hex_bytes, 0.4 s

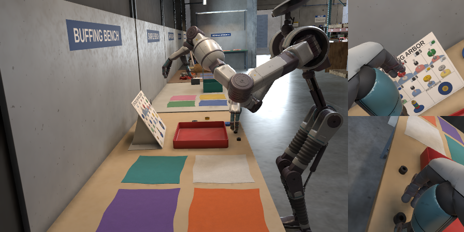R 353 541 1831, 0 100 0, -33 0 -95, 42, tips 21 27 153, 30 89 155, 6 89 154. L 11 210 1861, 0 100 0, 100 0 -9, 119, tips 22 14 152, 30 -130 154, 6 -130 154. Base. Camera 586, -1 24 97, 100 5 0

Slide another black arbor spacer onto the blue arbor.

8027CE879800800800A62800800800800800800800800800800800800800800800000800800800800800800800800800800800800
